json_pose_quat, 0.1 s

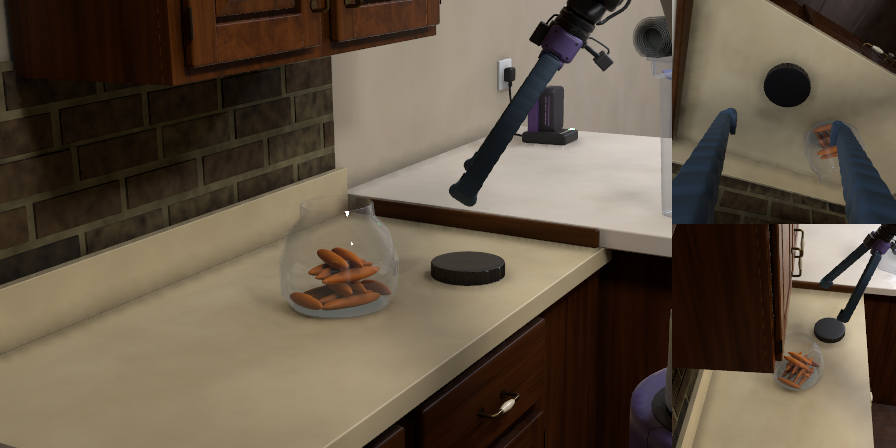R -18 -960 1085, 49 -23 -84, 43 90 0, 190. Camera 618 869 1507, -20 -95 -25, -98 22 -3
{"arm": {"position": [-0.018, -0.960, 1.085], "rotation": [0.277, 0.211, 0.935, -0.061], "gripper": 0.190}}

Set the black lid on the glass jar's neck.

{"arm": {"position": [-0.018, -0.960, 1.067]}}
